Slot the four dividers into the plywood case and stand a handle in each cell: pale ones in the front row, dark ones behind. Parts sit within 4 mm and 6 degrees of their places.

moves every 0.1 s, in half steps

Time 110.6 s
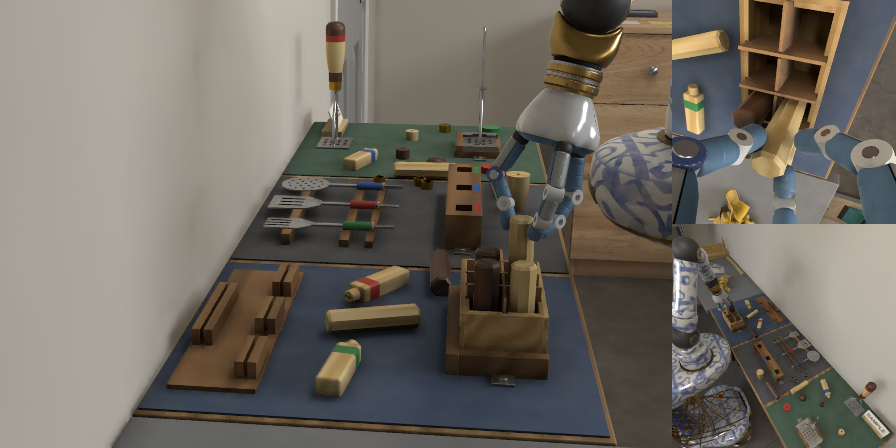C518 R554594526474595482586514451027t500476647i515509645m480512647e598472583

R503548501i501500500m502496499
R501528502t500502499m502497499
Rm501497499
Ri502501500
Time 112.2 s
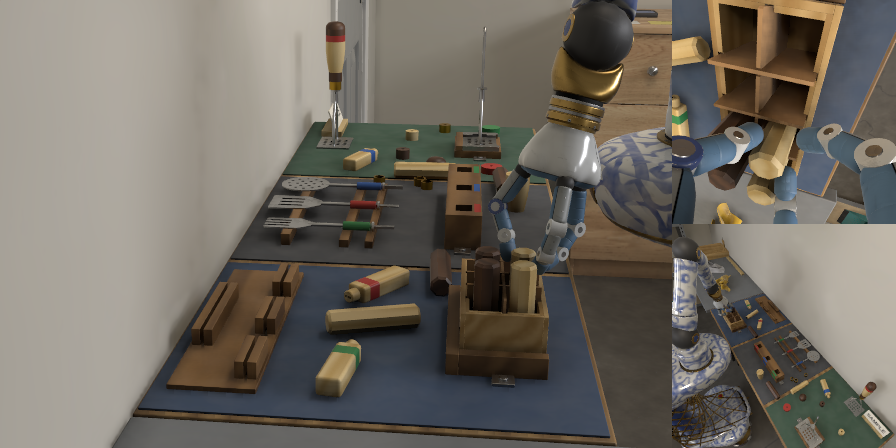C518 R556602526474595482586514451033t500473647i518510645m479514647e596475575

Ri507504501m496501500
Rt500499500i506503501
hold
hold
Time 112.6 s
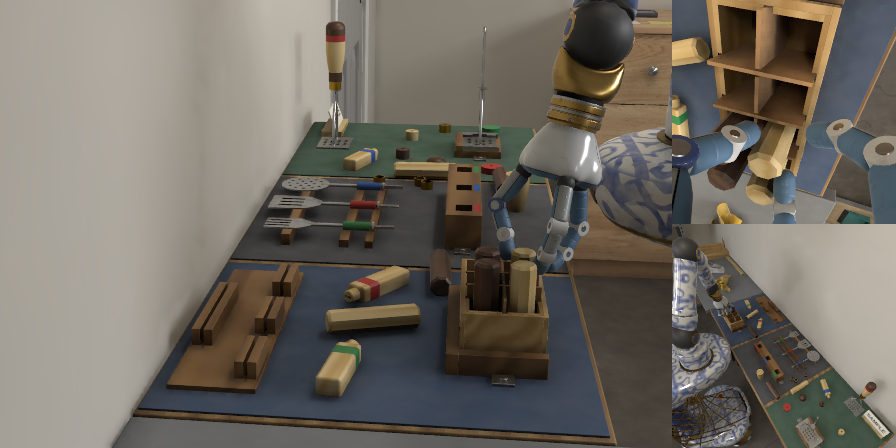C518 R556602527474595482586514451041t500471647i524514646m475515647e596475575

R499466503499502498500t500499500i503502501m498500500
R496438511498506496500
R486448546497516495500i502501500
R478478581497524493500t500499500
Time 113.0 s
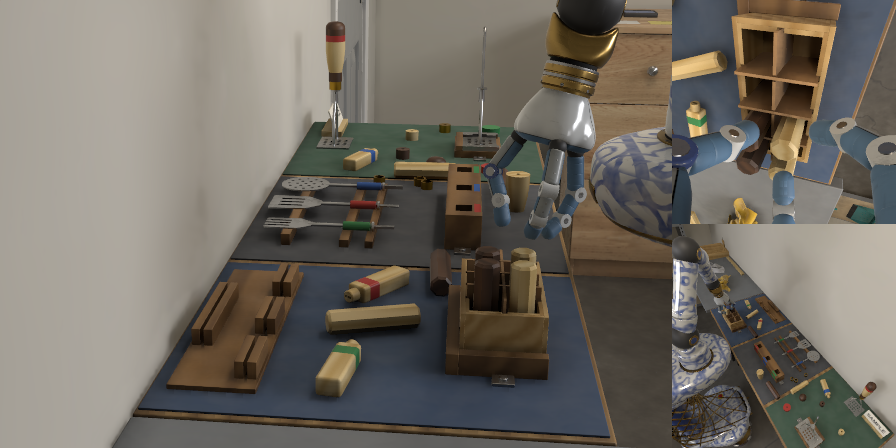C518 R554593533475595483582511444045t500470647i526515647m473515647e598471585

R472498600496528491500
R470508605497528488500
R470512605498528490500
R469512603498528490500
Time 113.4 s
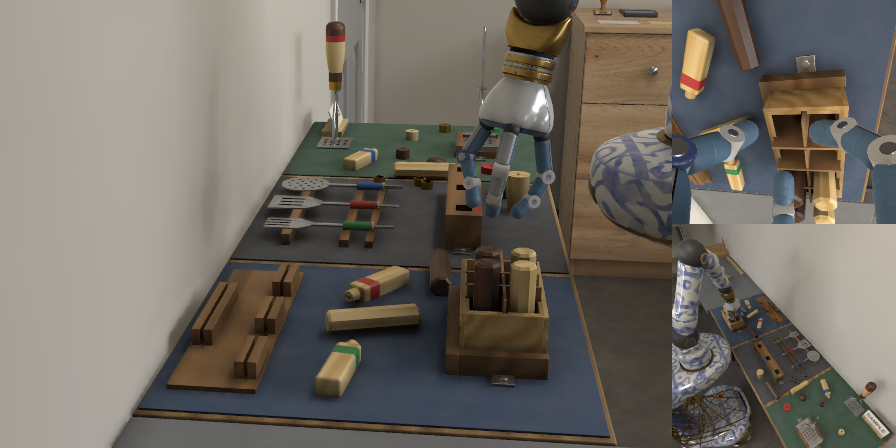C518 R548595555479596484570504428045t500469647i526515647m473515647e597469597

R472510604498528490500
R472510606498528492500
R472512606498528492500
R474512605498530492500
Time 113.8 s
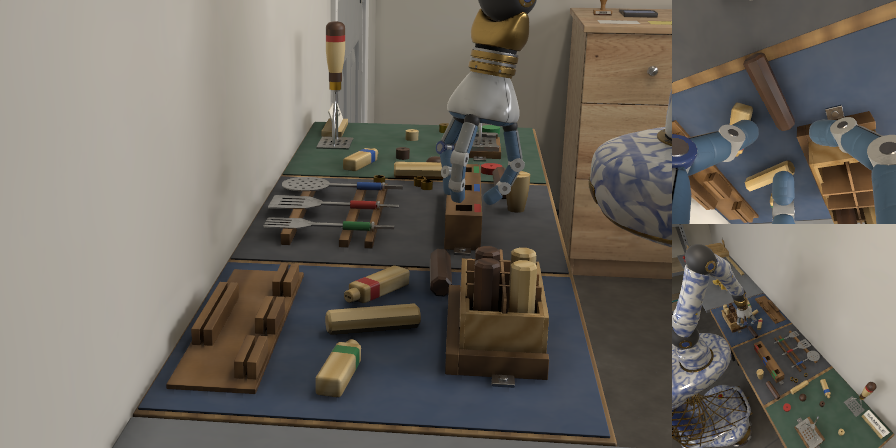C518 R542597578482597486553498416045t500469647i526515647m473515647e595470609

R476510604498530492500
R479510605500528491500
R478512608501528493500
R478512608501528493500
